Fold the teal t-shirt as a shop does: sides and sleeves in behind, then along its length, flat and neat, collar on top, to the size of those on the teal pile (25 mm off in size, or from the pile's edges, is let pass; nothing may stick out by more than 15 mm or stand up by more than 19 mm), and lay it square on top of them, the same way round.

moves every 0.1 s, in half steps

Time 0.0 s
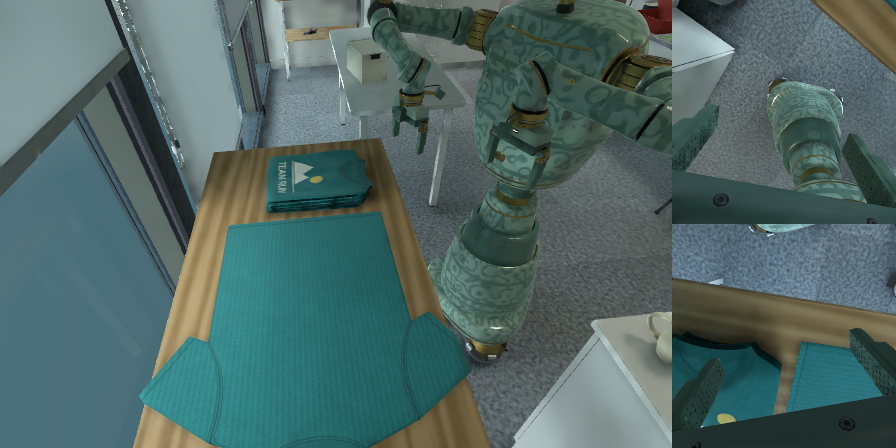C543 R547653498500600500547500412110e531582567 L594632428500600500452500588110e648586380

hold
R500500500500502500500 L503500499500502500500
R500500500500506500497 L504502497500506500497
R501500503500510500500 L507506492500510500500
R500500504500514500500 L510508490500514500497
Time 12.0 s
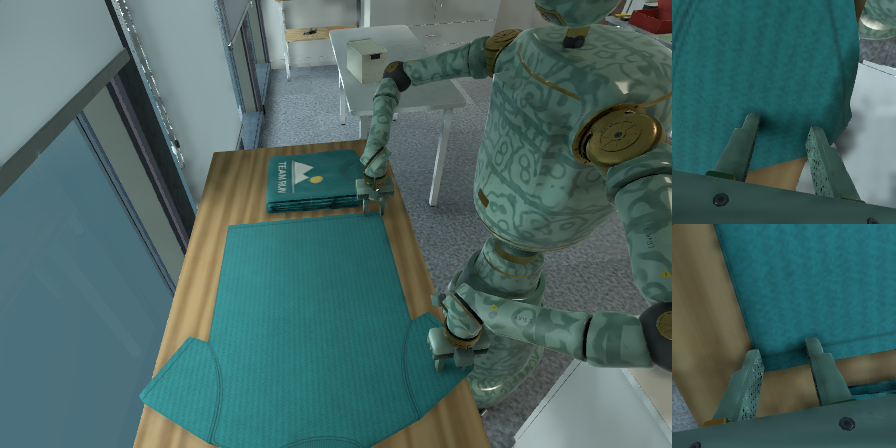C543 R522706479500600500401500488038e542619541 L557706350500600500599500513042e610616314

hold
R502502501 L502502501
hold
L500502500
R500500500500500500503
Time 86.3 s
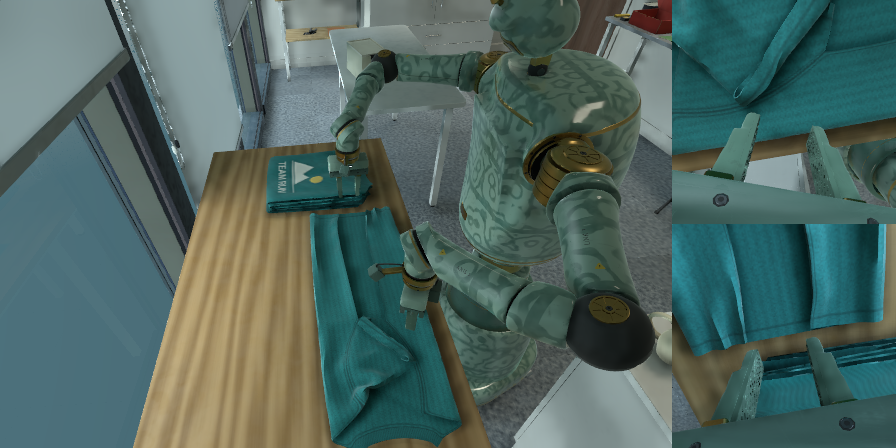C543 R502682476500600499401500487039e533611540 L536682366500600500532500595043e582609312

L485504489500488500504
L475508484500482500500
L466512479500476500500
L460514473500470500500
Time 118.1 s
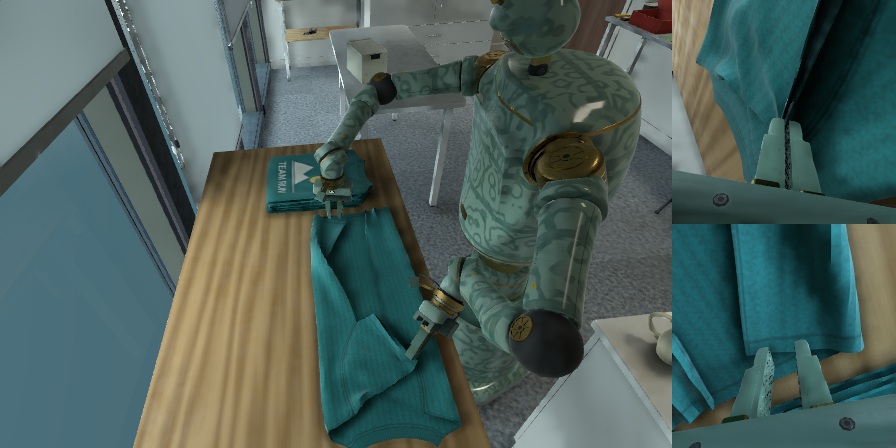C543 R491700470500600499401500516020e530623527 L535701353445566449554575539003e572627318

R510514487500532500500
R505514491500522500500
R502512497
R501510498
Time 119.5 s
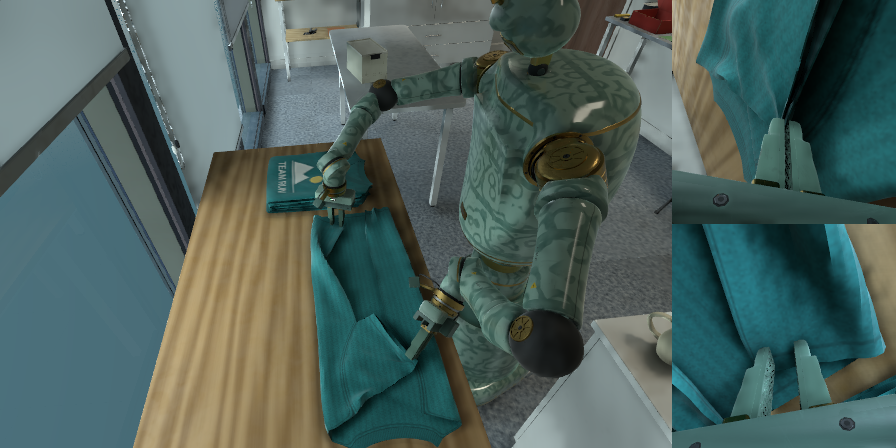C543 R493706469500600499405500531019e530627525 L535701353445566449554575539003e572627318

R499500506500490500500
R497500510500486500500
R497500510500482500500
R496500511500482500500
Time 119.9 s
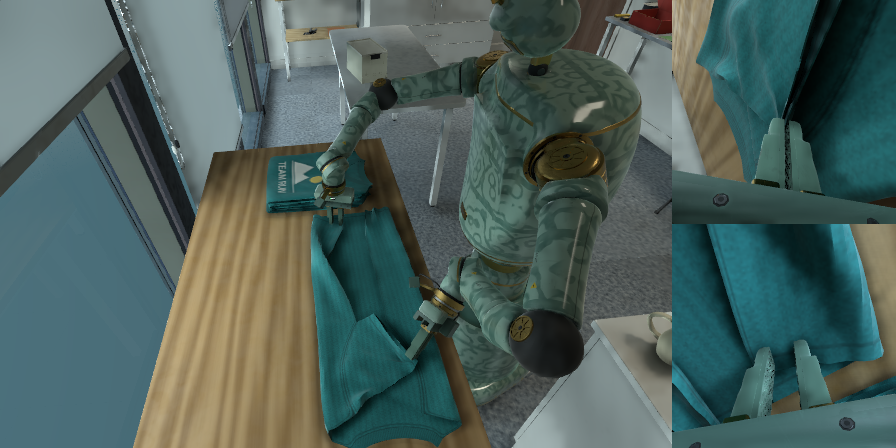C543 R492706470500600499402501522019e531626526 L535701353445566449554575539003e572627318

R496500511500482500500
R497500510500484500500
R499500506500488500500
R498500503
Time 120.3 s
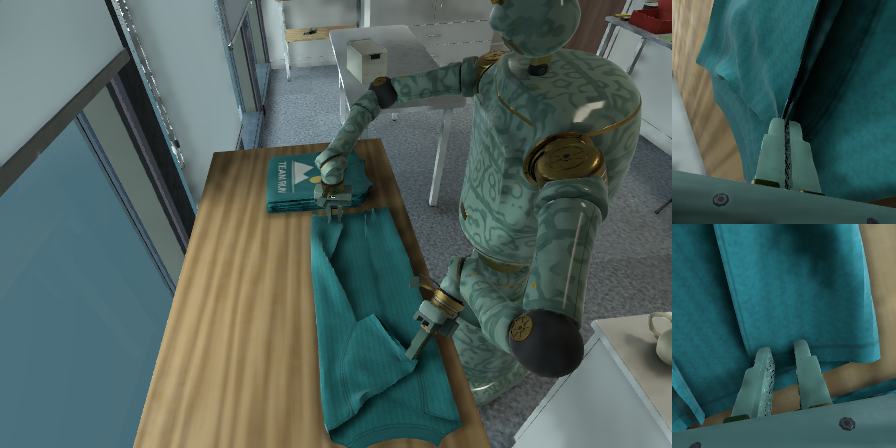C543 R491706472501600499401501511019e531625527 L535701353445566449554575539003e572627318

R499500502500498500500
hold
hold
R500500504502496501500
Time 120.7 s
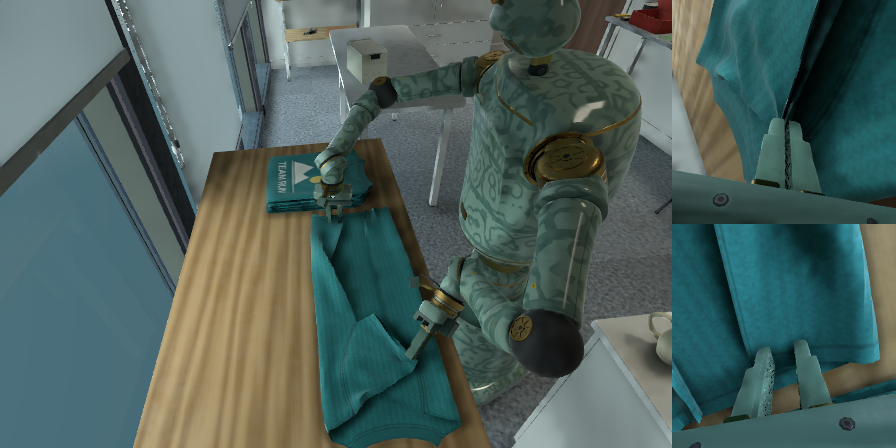C543 R491706472501600499400501510019e531625527 L535701353445566449554575539003e572627318

R499500506502492501500
R495500509500488500500
R493500512500484500500
R495500513500484500500
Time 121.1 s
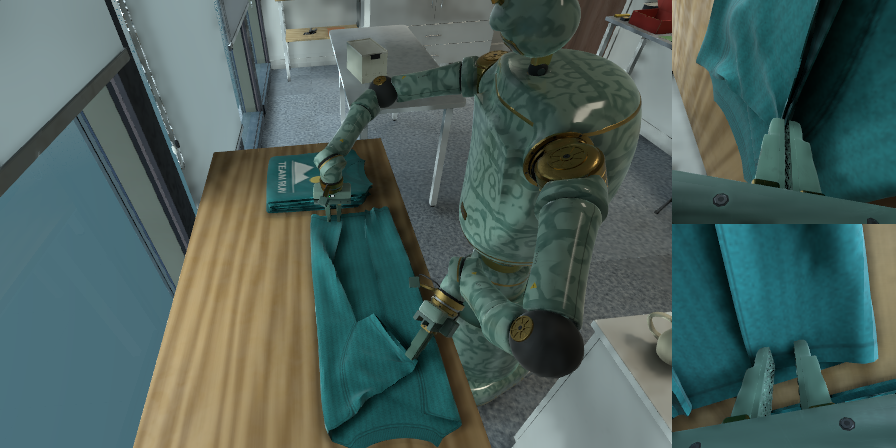C543 R490706474500600500400500501019e531625527 L535701353445566449554575539003e572627318

R495498513500484500500
R495498513500484500500
R493500512499484502500
R495500509499486502500
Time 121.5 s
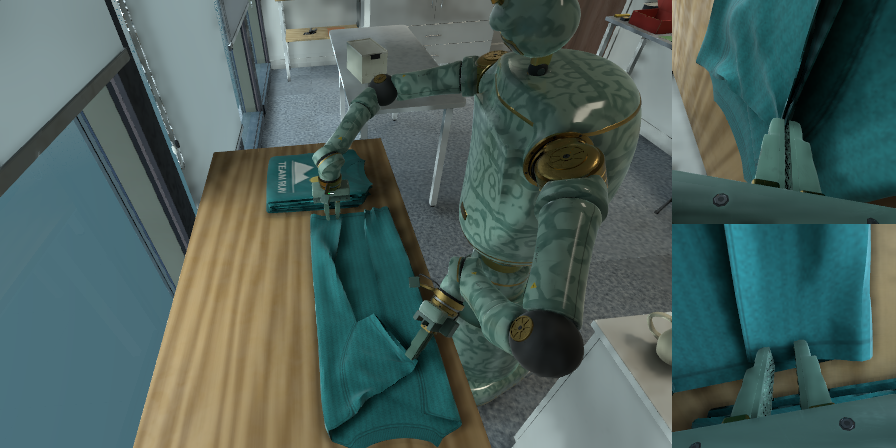C543 R489706476500600500401500489019e531624529 L535701353445566449554575539003e572627318

R496500507500490500500
R498500503500494500500
hold
hold
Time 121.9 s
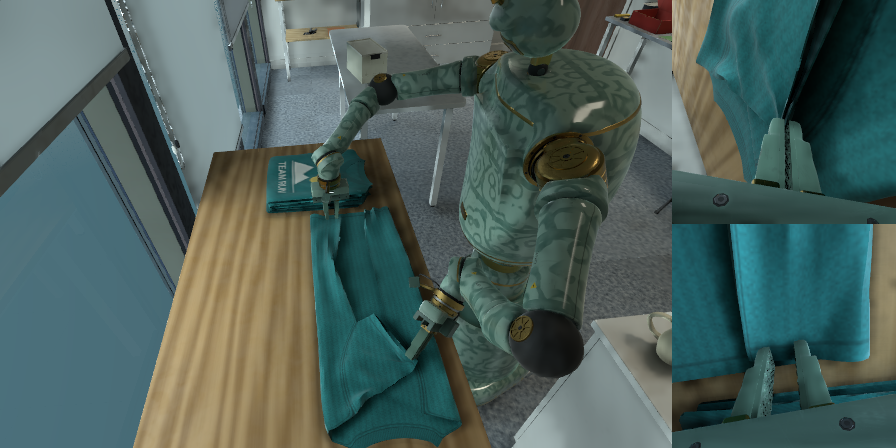C543 R488706477500600499401500484019e531624529 L535701353445566449554575539003e572627318

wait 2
R501500503
R501500507500498500500
R500500509
R500500509500496500500
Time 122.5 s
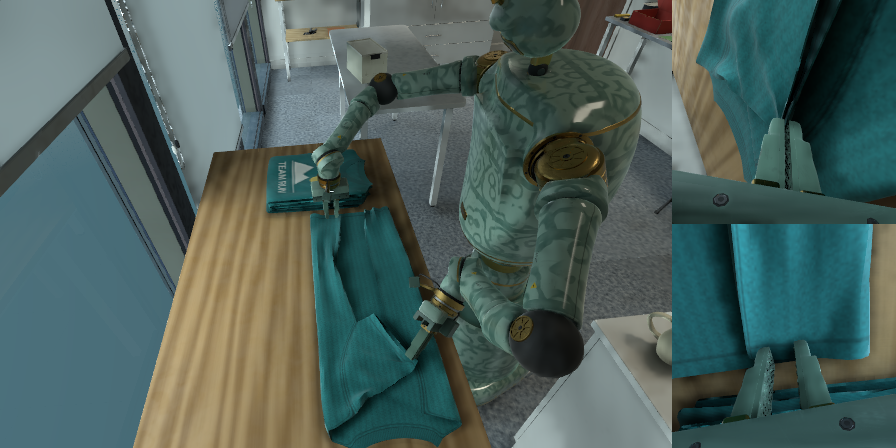C543 R488706478500600499401500483019e531624530 L535701353445566449554575539003e572627318

R500500509
R501500507
hold
R500498500500498500500
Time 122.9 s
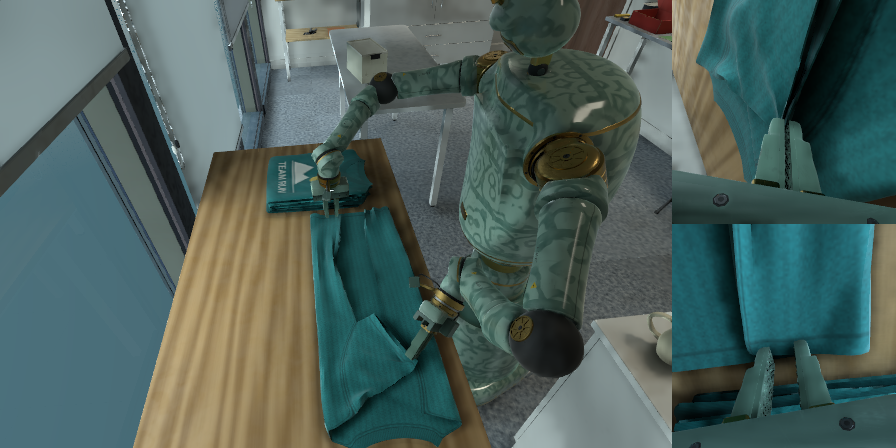C543 R488706480500600499402500482019e531624531 L535701353445566449554575539003e572627318

R500498500
hold
L500498500
L498492499499500497500
L499486497
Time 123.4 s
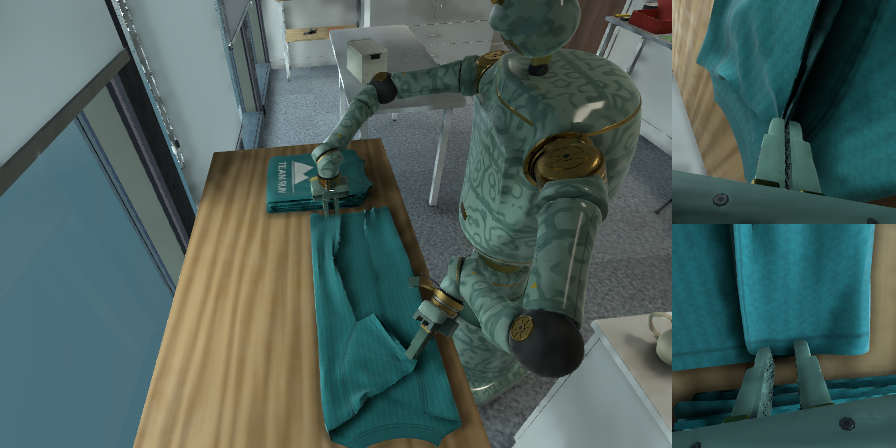C543 R488706480500600499402500481019e531624531 L535700352445567449554574539003e572627318

L498474495497500494500
L496466491494500490500
L493460492492502489500
L491458491492502489500
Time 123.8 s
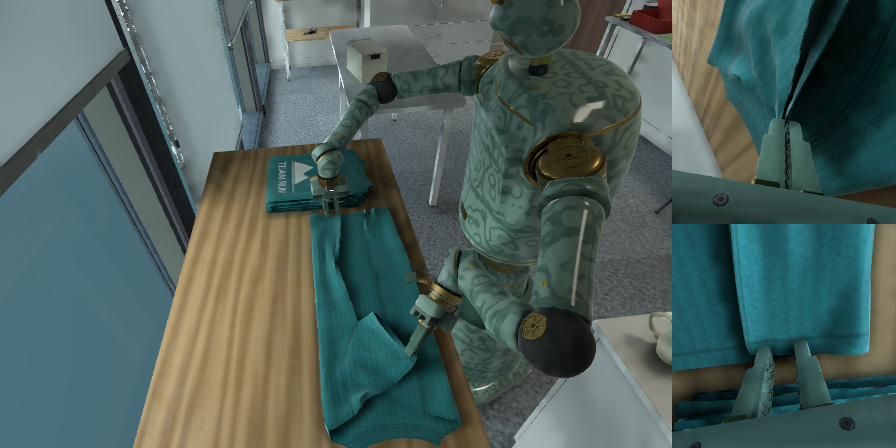C543 R488706480500600499402500481019e531624531 L534694351449568447559572536003e574623317

L488458489492502489500
L485460489492502489500
L481460489494502490500
L481462489494504490500
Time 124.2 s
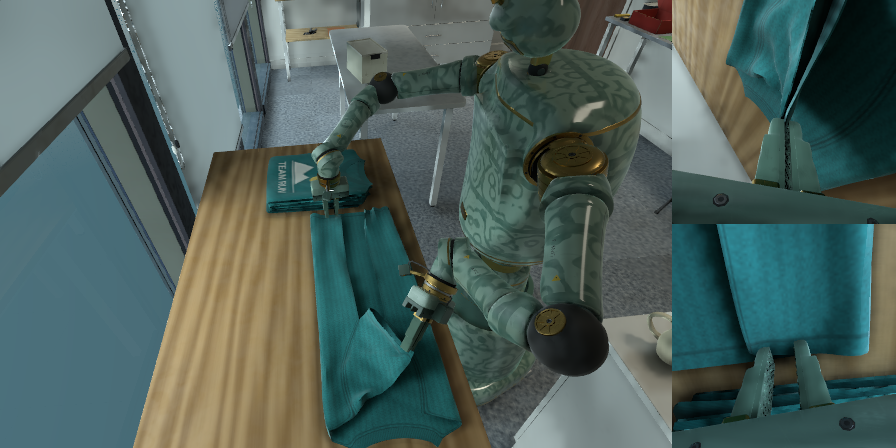C543 R488706480500600499402500481019e531624531 L531685349454570445566569532003e576619315

L481464489494504490500
L481468489494504490500
L484476491495502493500
L490484494496502495500
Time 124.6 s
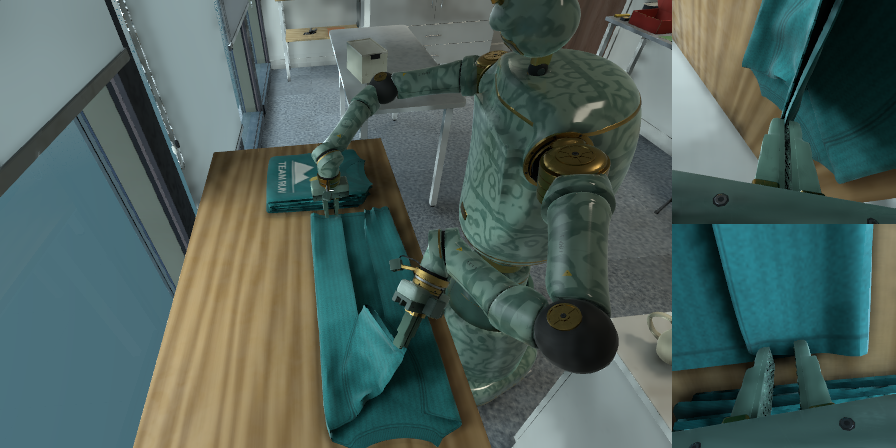C543 R488706480500600499402500481019e531624531 L527678347457571443571565527003e576615315

L495492497
L498496499
hold
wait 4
L503504502
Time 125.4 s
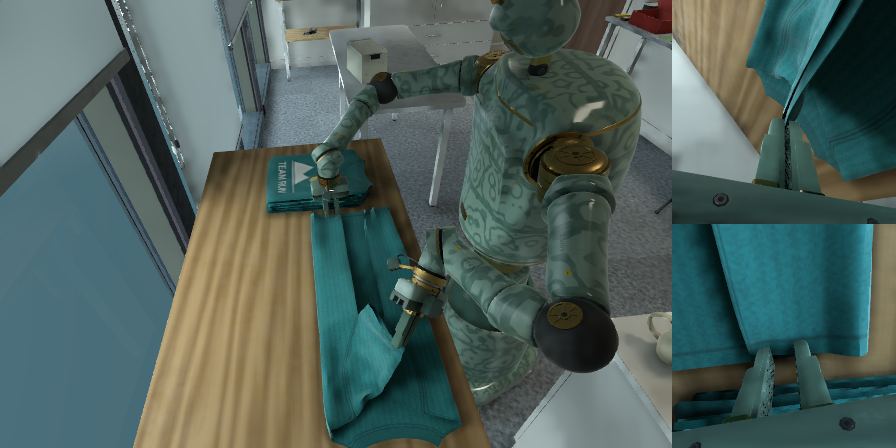C543 R488706480500600499402500481019e531624531 L526678346458570443572564526003e576615315

L508508502501498503500
L513516505503498506500
L517522507505496507500
L520528509505496507500e496510503
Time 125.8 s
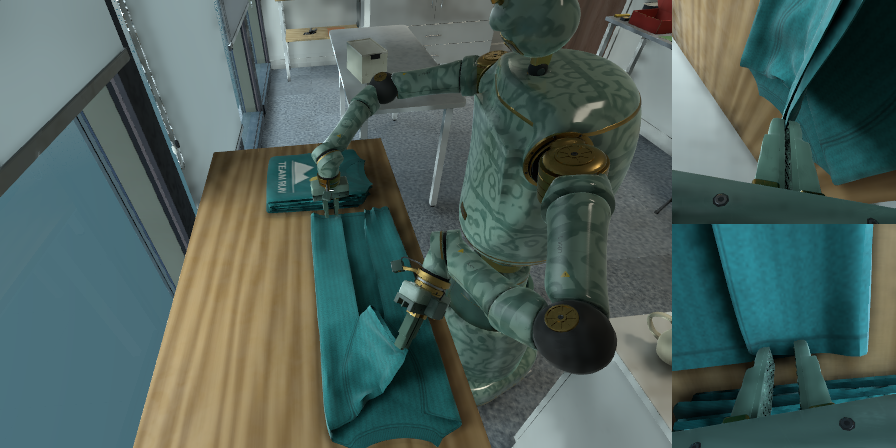C543 R488706480500600499402500481019e531624531 L528680347456570443570566528003e576617315

L519530511506498510500e493508505
L519532511506498510500e498516503
L518534508506498510500e500520504
L516536509506498510500e495518504
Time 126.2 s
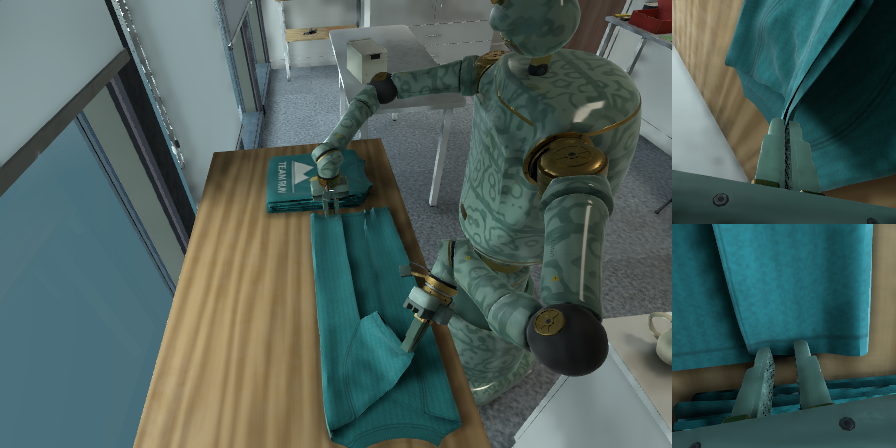C543 R488706480500600499402500481019e531624531 L532688349452569445564570533003e575620315

L513536510508498511500
L511536509508498511500
L510536508506498510500
L508534507506498510500
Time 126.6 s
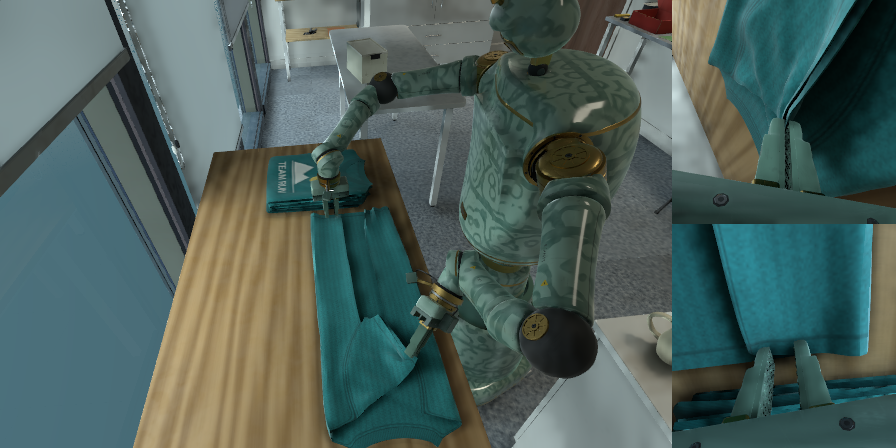C543 R488706480500600499402500481019e531624531 L534696351448567448557573537002e574624317

L506532506506498510500
L504524505
L503514504503500504500
L501506503
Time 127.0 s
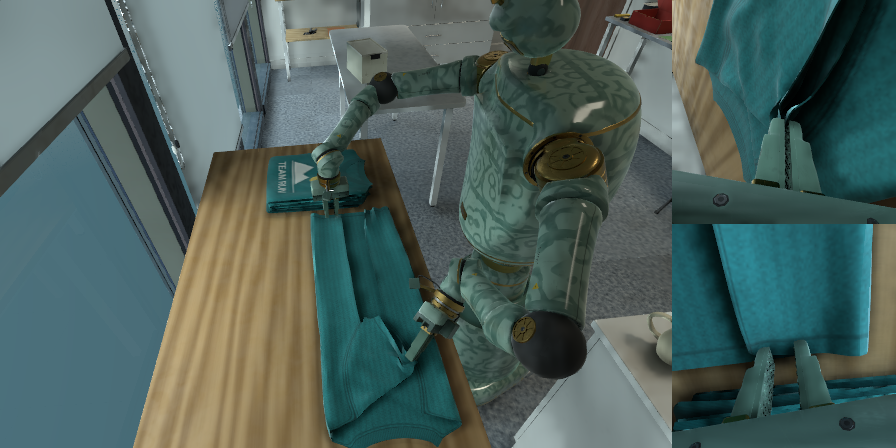C543 R488706480500600499402500481019e531624531 L535701352445566449554575539002e573627318

hold
hold
hold
L505498503
L509500505
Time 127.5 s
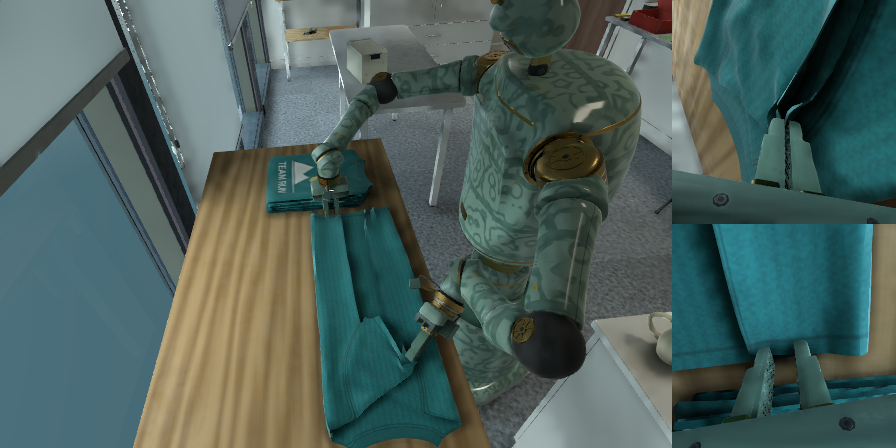C543 R488706480500600499402500481019e531624531 L535701352445566450553575540002e573628318

L510500506
L510498506500500500510
L509498505500500500507
L503496502500500500505
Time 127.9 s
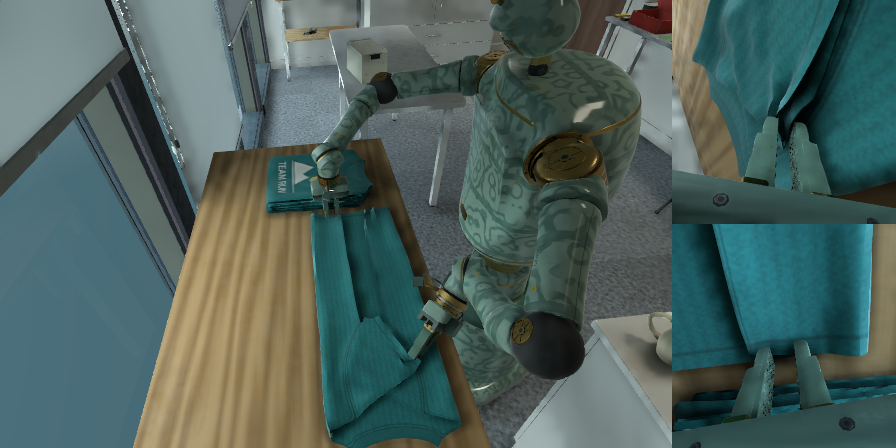C543 R488706480500600499402500481019e531624531 L537701353445566450553575540012e573629319

R500492500500502500500
R500484500500504500500 L502496501501500498500
R502480501500504500500 L507496504508500490500
R502478501500504500500 L510496508517500482500
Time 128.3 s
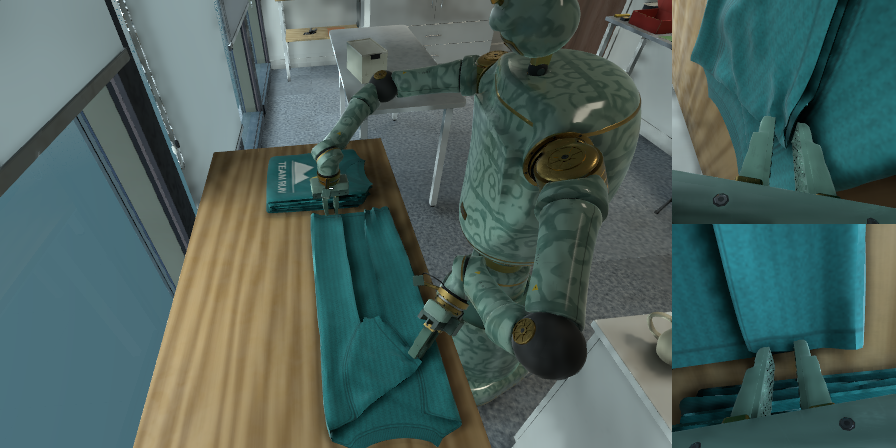C543 R488703480500600499401500483019e531622532 L538701354447569451555572541018e574627318

R500478500502504501500 L512496511520500477500
R500480500500504500500 L514496512520500477503
R500480500501504498500 L514498512520500477500
R500478500500504500503 L513498514522500478500
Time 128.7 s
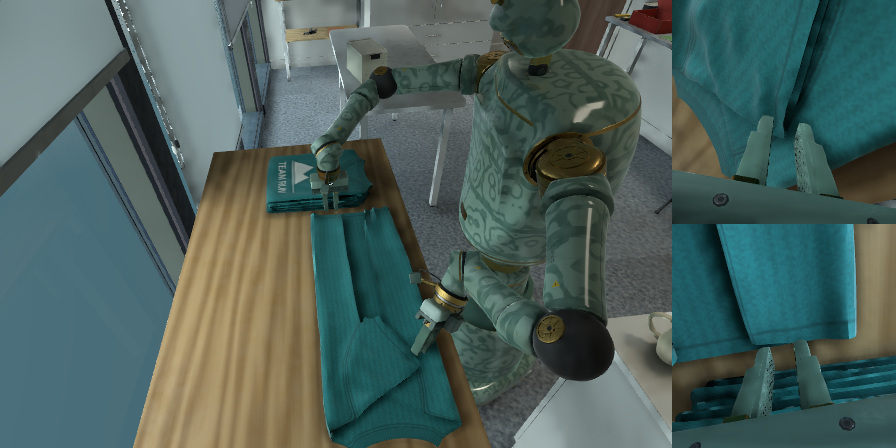C543 R488699480500600499401500486019e531620532 L540700356459583462566555551021e579621315

R501480498 L513496514522500478500
R504482497500502500500 L513494514520498477503
R505482496 L503488523517494482500
R502482497 L490482531515488490500e476488507
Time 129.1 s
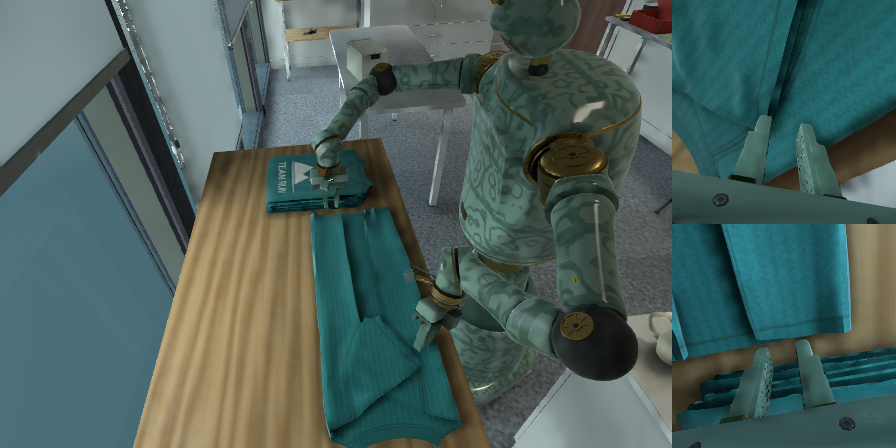C543 R488695479500600499401500487022e531617533 L542699359472592473572538557024e582617313

R502482497 L485478535514486492500
R502482497500500500504 L485478535512484491503
R503482495 L487480536512484491500
R503482495500500500504 L484478537512486491500
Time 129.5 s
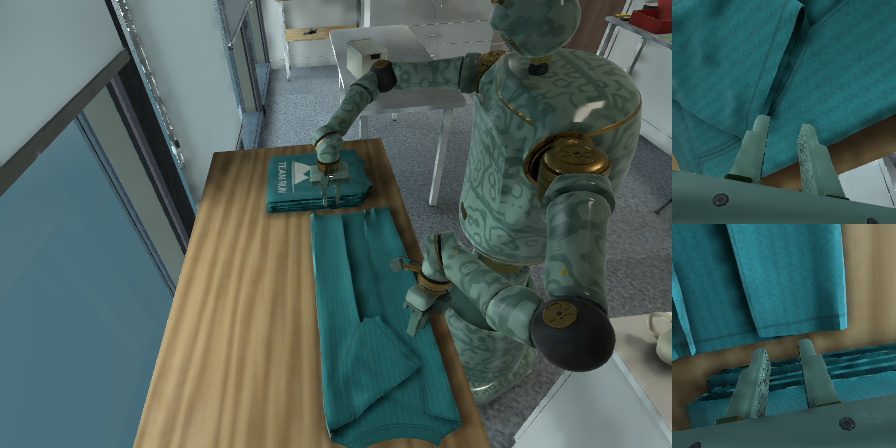C543 R489691478500600500401500488026e530615533 L539694367482596481567526569027e575615315

R503482495 L484478537512486491500
R504480497 L485478535512486491503
R504480497 L485478535514486492500
R503482495500500500504 L485480535514484492500
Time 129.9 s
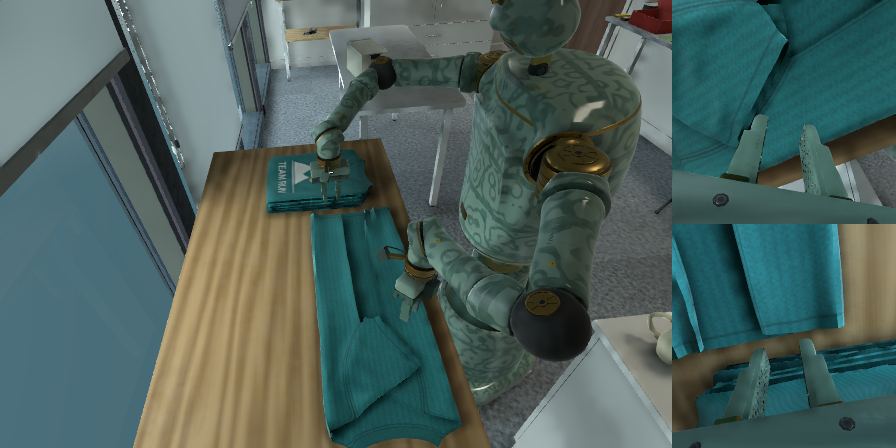C543 R489687477500600499401500488028e530613533 L536690375491599488561515578030e569613318

R503482495 L484478537513484493500
R503482495 L484478537511486492504
R502482497 L484478537512486491500
R502482497 L486480533512486491500
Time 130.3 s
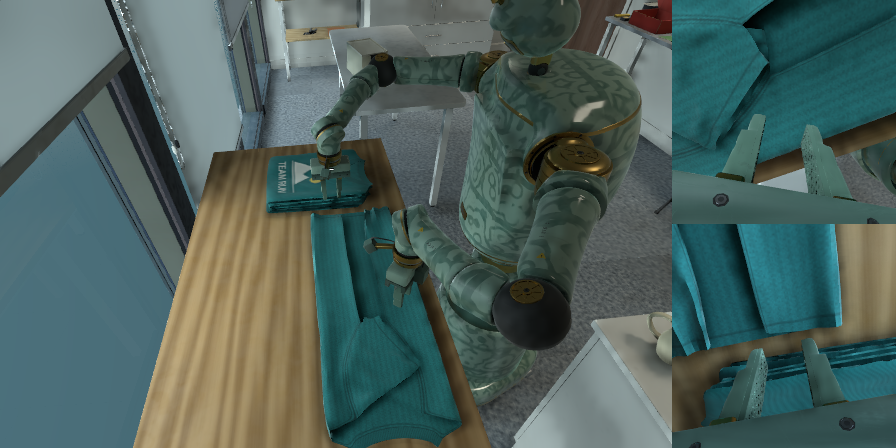C543 R489684476500600499401500488032e530611533 L532685383498600496553504585034e563612321

L491486520
L498494508503498499500
hold
hold
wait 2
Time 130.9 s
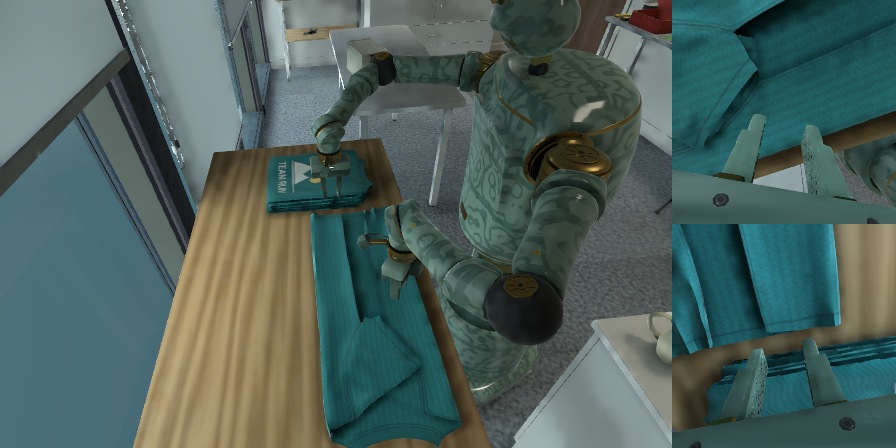C543 R490683476500600499401500488032e530610533 L531684385500600500550500587034e561611322

hold
L503502499
hold
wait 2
B500498501
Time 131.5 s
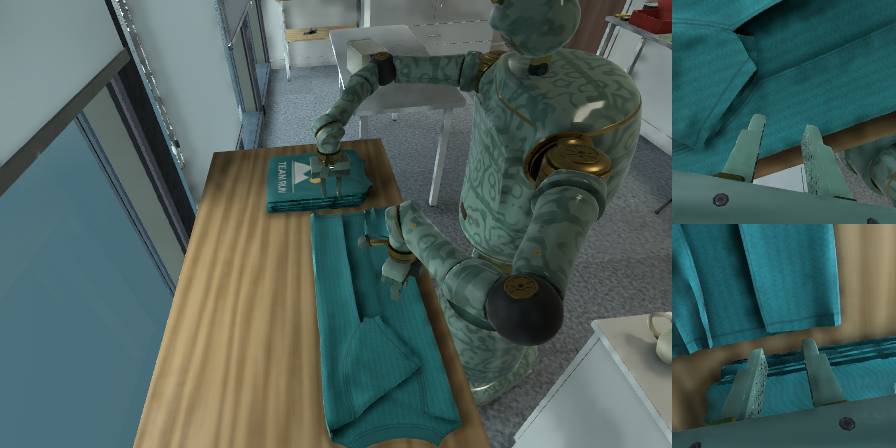C543 R490683476500600499401500488032e530610533 L531684385500600500550500587034e561611322

L500498500 B499493507
R502498501 B498486517
B497477527
B496469535
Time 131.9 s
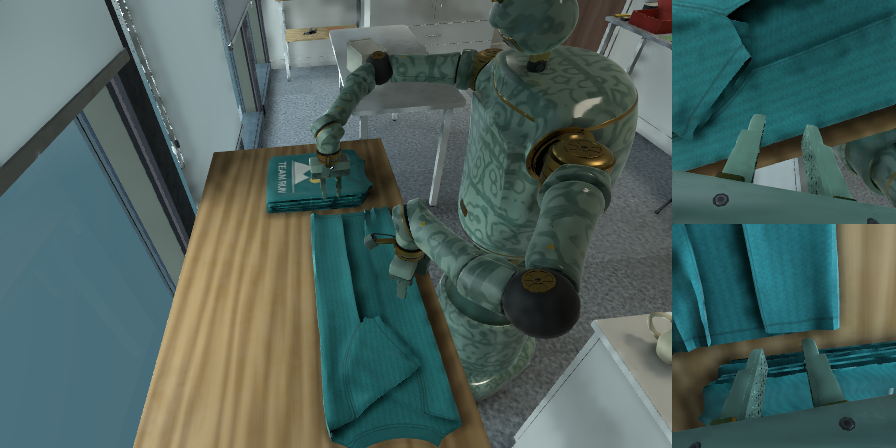C543 R489682475500600500402500482032e527610534 L536684387500600500545500590034e568611325

B495463542
B495457549
B494451555
B494447561
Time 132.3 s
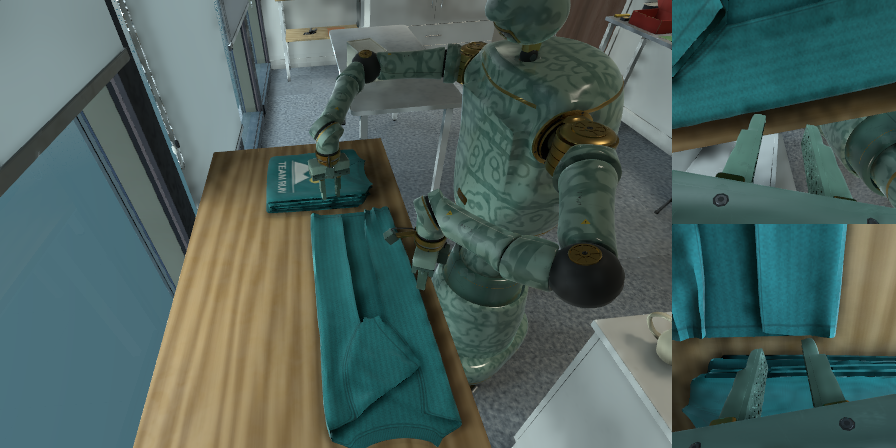C543 R489682474500600500405500467032e518610538 L548684394500600500531500595034e587611336

B494444565
B494441567
B494440569
B494439569
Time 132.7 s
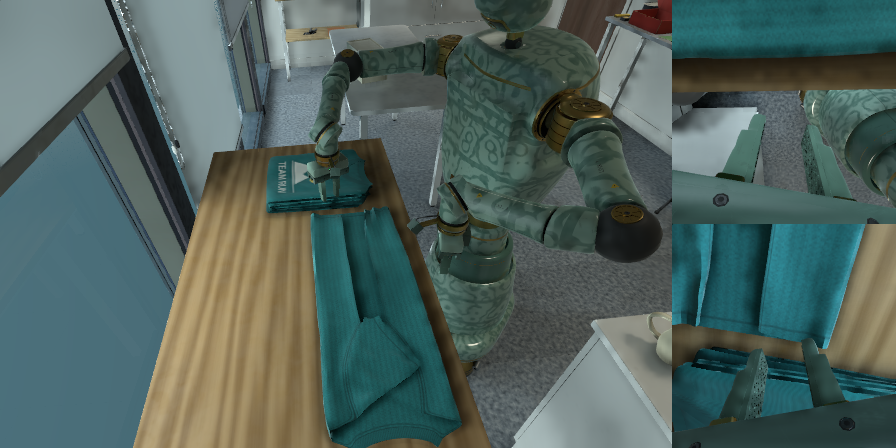C543 R488682473500600500414500449032e504610541 L562684406500600500511500599034e612611356

B494440568
B494442565
B494446562
B494450558
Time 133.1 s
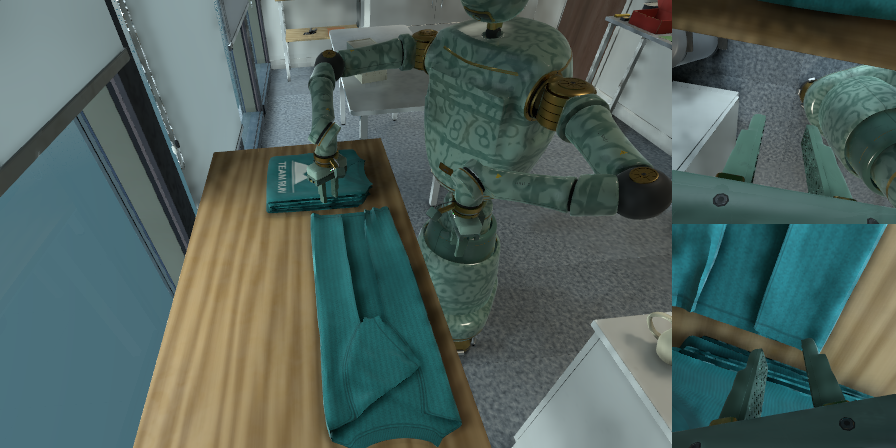C543 R487682471500600500425500434032e490610541 L573684420500600500492500600034e631611381

B494455552
B495461545
B496467538
B497474530
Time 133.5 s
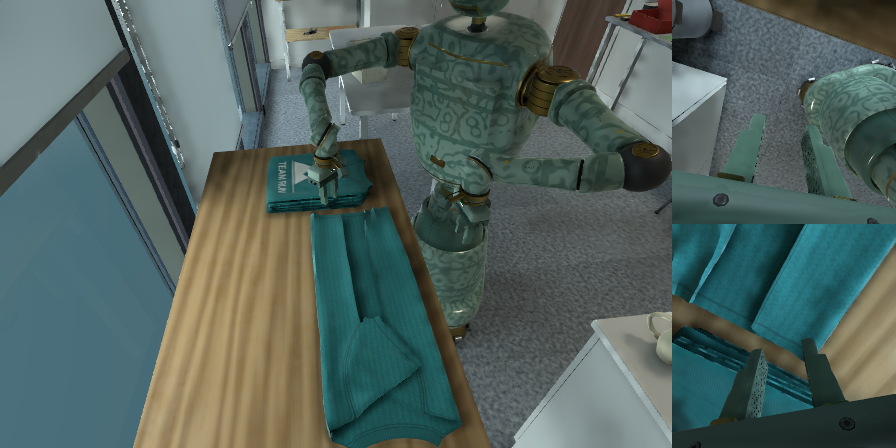C543 R487682470500600500434500425032e480610540 L578684430500600500480500598034e643611400

B497482521
B498490511
hold
hold
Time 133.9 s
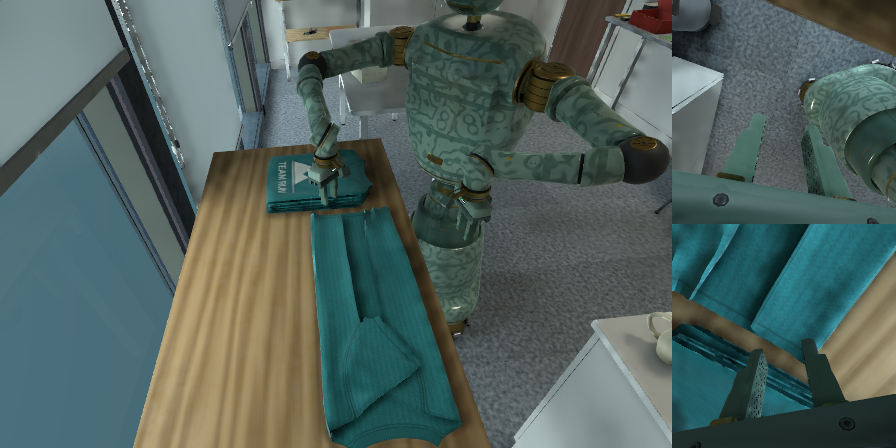C543 R487682470500600500436500423032e478610539 L580684432500600500477500597034e645611406

hold
hold
hold
R499500502500496500500 L493500508
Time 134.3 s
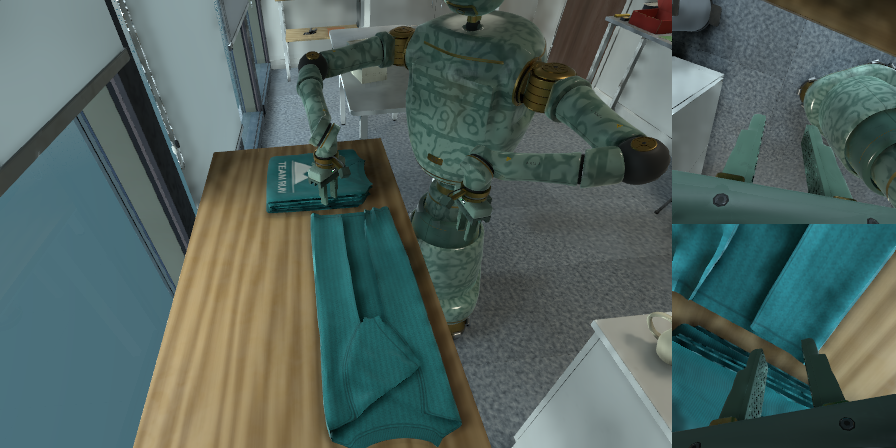C543 R487682470500600500436500423032e478610539 L579684432500600500477500597034e645611406

R499502502500492500503 L483502514
R496506503500488500500 L470504525500502500500
R496508503500484500503 L460506535500504500503
R494510503500478500500 L450510545
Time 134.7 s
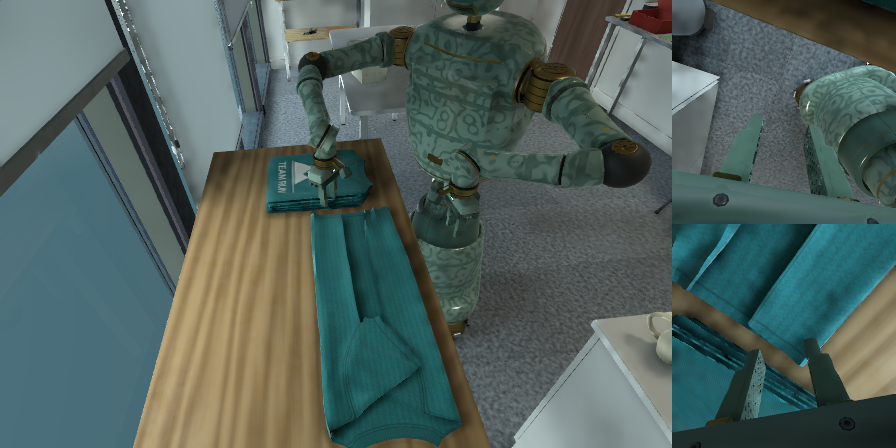C543 R487684470500600500445500417036e478610539 L572685438500600500479500598037e636612405

R494512503500474500500 L442510550500504500500
R493512505500472500500 L436510554
R493512505500472500500 L435510555499504502500
R493512505500472500500 L435510555499504502500
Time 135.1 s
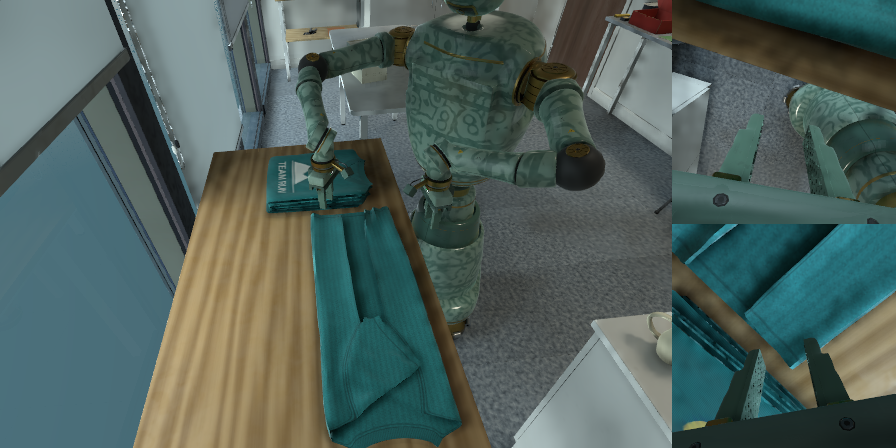C543 R485687471501600500463500407036e478611539 L559688450500600499481501598037e617614406

R494512503500472500504 L435510555502504501503
R494512503499472502500 L437510556502504501500
R493512505499474502500 L437512556501504503504
R493512505500474500500 L435510555499504502500
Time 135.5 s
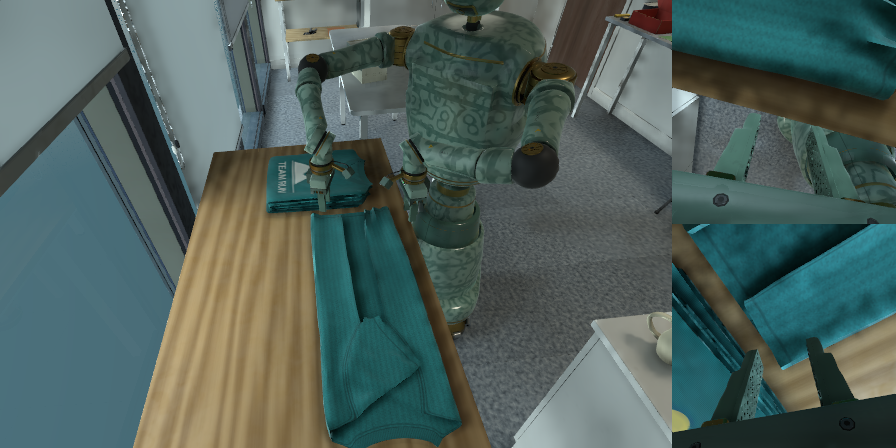C543 R483689472500600500482500402040e477611540 L545690461500600500484500599042e599617412

R493512505500472500503 L436510554500504500500
R494514503500472500500 L436510554502504501500
R494512503500474500500 L439510553501504503500
R495510504500476500500 L446508548499504502500
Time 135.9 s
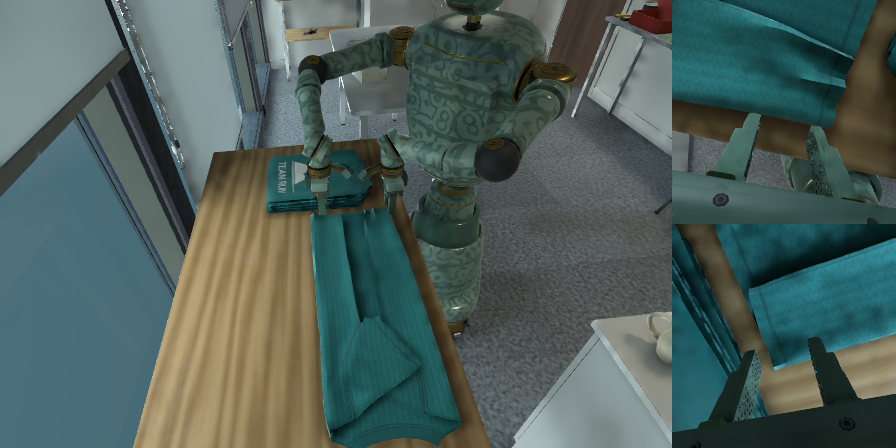C543 R482692472500600500502500400043e478612540 L532692473500600500487500599042e583619422

R495508504500480500500 L455508539499504502503
R496506503500486500500 L467506527
R497504501500490500500 L479502518
R500500500 L490500510
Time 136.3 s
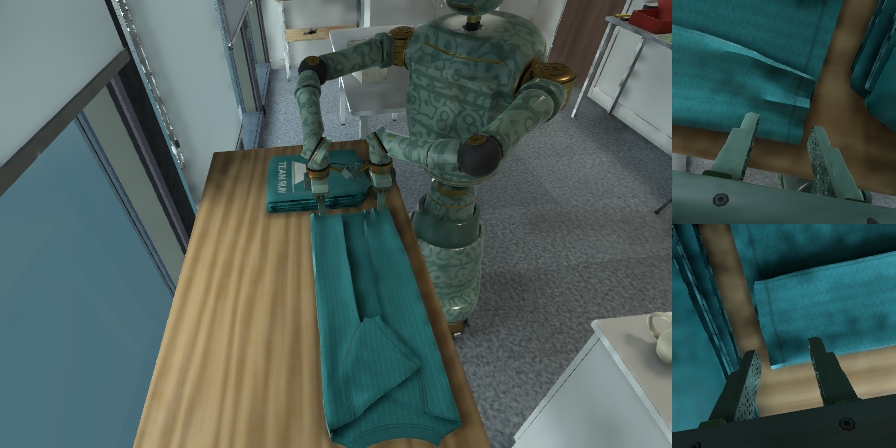C543 R481694473500600500511500401043e478613540 L526694478500600499488501599045e576621429

hold
hold
hold
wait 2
R500504500 L502504501
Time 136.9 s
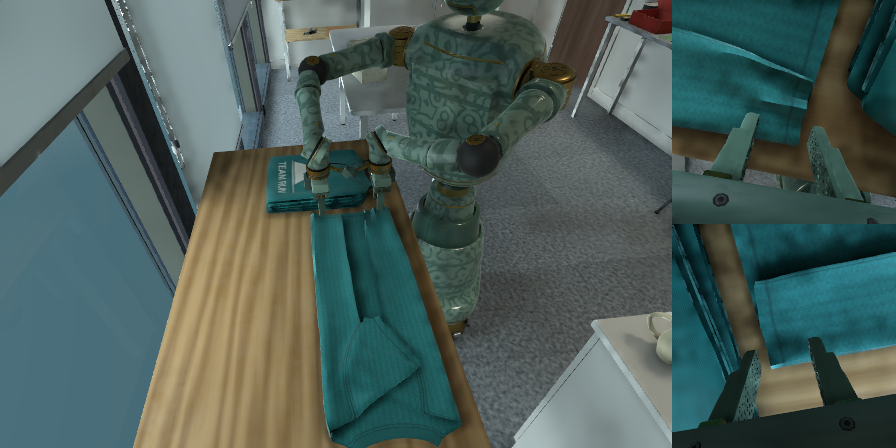C543 R481694473500600500512500401043e478613540 L525694478500600500488500599045e576621429

R500508500 L503508499
R503514499 L501514498
R503518499 L501518498
R500522500 L503520499
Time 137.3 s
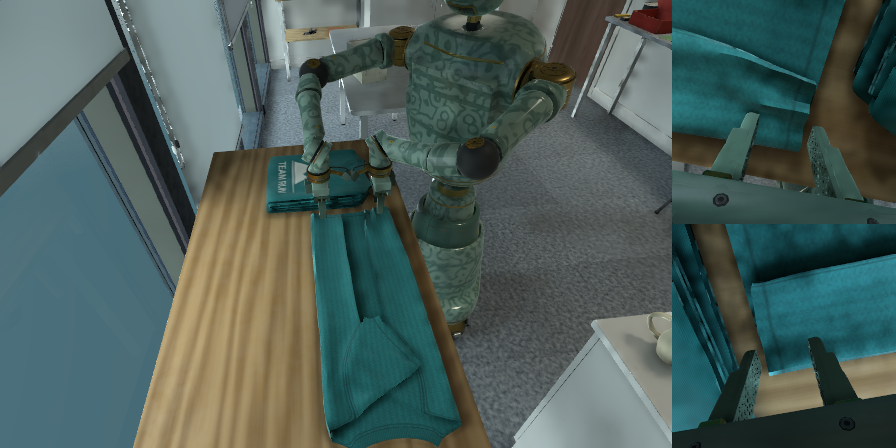C543 R481696472500600500512500401043e478615539 L526697478500600500488500599045e576623429

R500522500 L503522499
R501520498 L501522498
R501520498 L501520498
R501522498 L501520498
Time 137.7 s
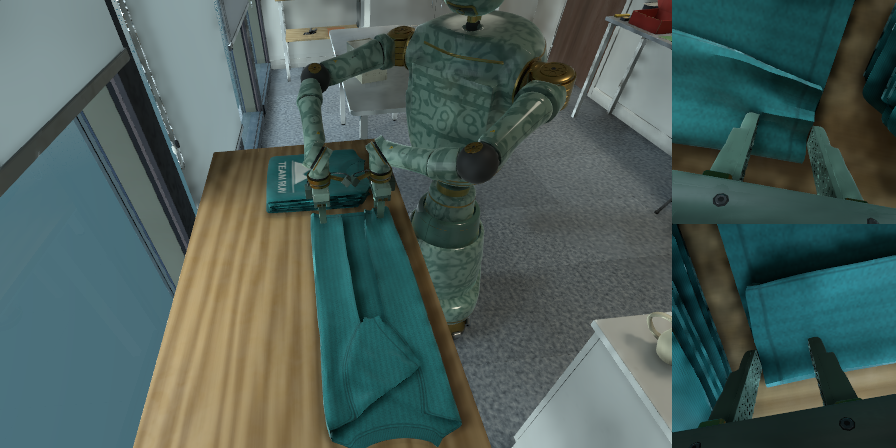C543 R481702472500600500512500401043e479618538 L526702477500600500488500599045e577626430

R501520498 L501520498
R503514499 L502516501500500500497
R502510501 L502510501500500500496
hold
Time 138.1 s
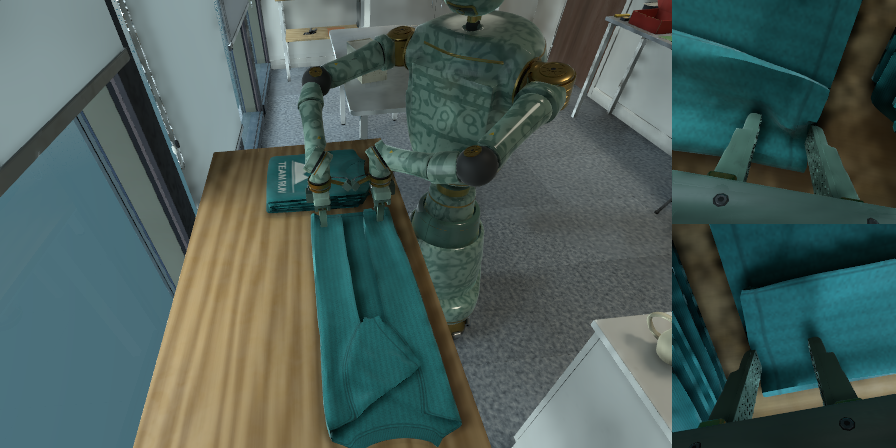C543 R481705472500600500512500401043e480620537 L526705477500600500488500599041e577628430

L500502500500500500503
R500498500
hold
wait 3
R500502500 L502502501
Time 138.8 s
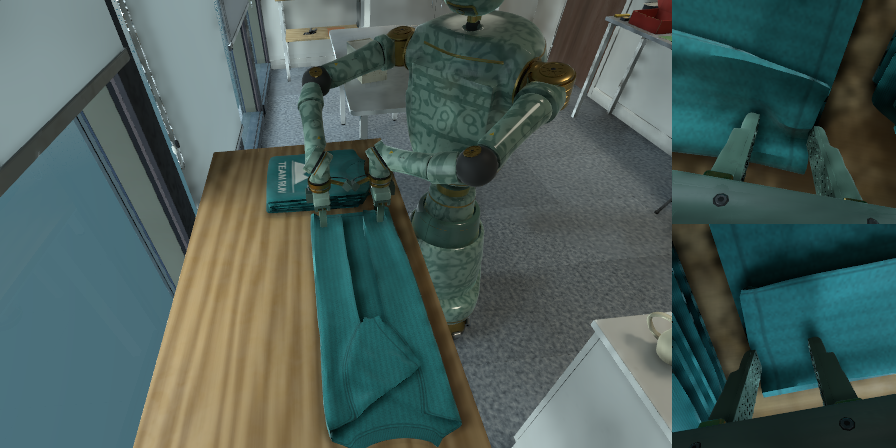C543 R481705472500600500512500401043e480620537 L526705477500600500488500599044e577628430

R500504500 L502504501
hold
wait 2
R502502501 L500502500
R502504501 L500504500
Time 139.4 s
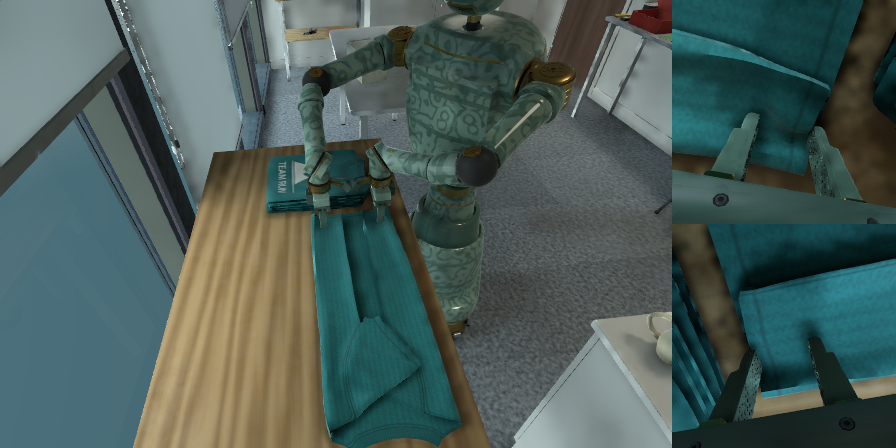C543 R481706472500600500512500401043e480620537 L526706477500600500488500599044e577629430

R500504500
L502504501
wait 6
R500504500
R500506500
hold
hold
hold
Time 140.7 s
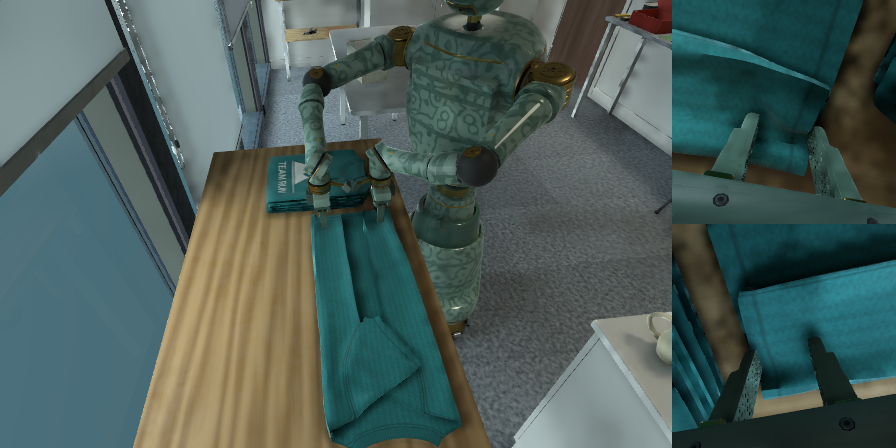C543 R481706472500600500512500401043e480621537 L526706477500600500488500599044e577629431

R500506500500500500496 L501504498500500500495
R501506498500500500490 L502504497500500500490
R502506497 L500504496
R502506497500500500496 L501504494501500498495
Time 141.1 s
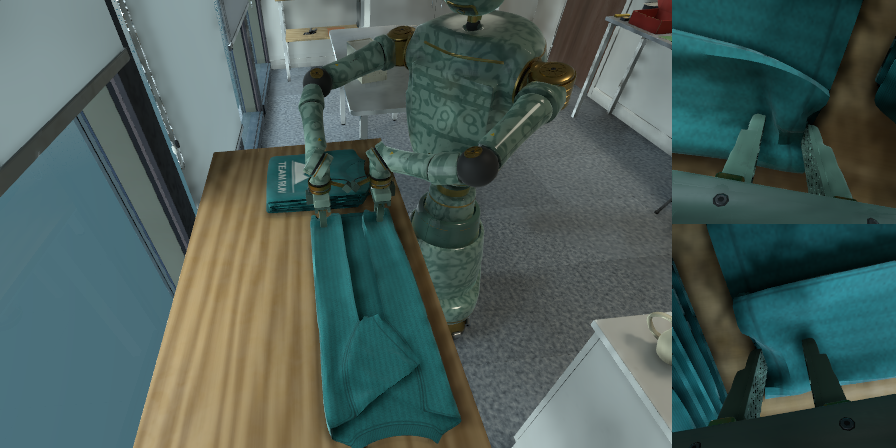C543 R481706471500600500512500401030e480621537 L526706477500600500488500599030e577629430

R501504494 L501504494
R501504494500500500494 L501504494500500500494
L501504494
R502504497500500500495 L501504494498500499495
